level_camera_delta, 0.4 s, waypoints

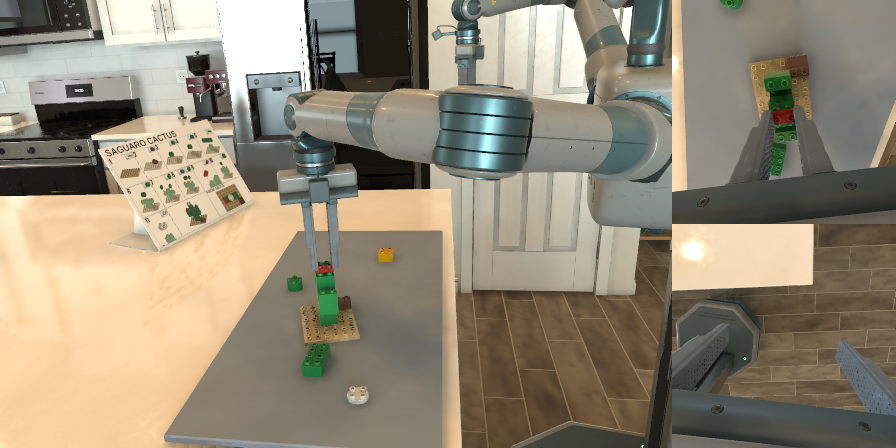R 359 260 1629, 0 100 0, 36 0 93, 128. L -49 399 899, 0 100 0, 99 0 12, 24. Base. Camera 537, -2 35 94, 100 7 0

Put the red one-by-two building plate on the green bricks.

R498500500500500500500 L498492498500500500476 B500500500
